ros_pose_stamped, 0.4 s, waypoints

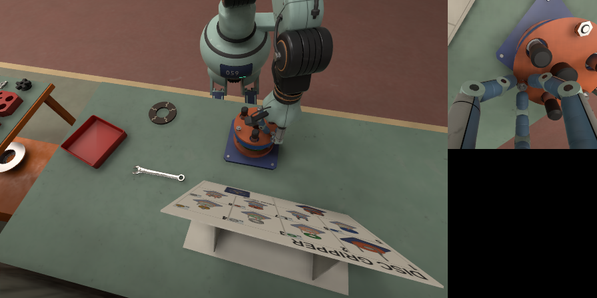R 491 82 124, 0 -1 -100, -100 1 0, 19, tips 0 -17 146, 15 8 147, -15 9 146. Base. Camera 806 -47 614, -48 -2 -88, 1 100 -2
pose: {position: {x: 0.4905, y: 0.0818, z: 0.1237}, orientation: {x: 0.703, y: -0.712, z: 0.001, w: 0.003}}
gripper: {position: 0.0186}
thumb: {thumb_x: 0.0000, thumb_y: -0.0171, thumb_z: 0.1464}
index: {index_x: 0.0153, index_y: 0.0084, index_z: 0.1466}
middle: {middle_x: -0.0151, middle_y: 0.0086, middle_z: 0.1463}
base: {forward: 0.0000, left: 0.0000, turn_left: 0.000}

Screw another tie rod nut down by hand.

pose: {position: {x: 0.4908, y: 0.0818, z: 0.1216}, orientation: {x: 0.702, y: -0.712, z: 0.002, w: 0.002}}
gripper: {position: 0.0095}
thumb: {thumb_x: 0.0000, thumb_y: -0.0121, thumb_z: 0.1464}
index: {index_x: 0.0113, index_y: 0.0064, index_z: 0.1466}
middle: {middle_x: -0.0110, middle_y: 0.0066, middle_z: 0.1463}
base: {forward: 0.0001, left: -0.0001, turn_left: 0.000}
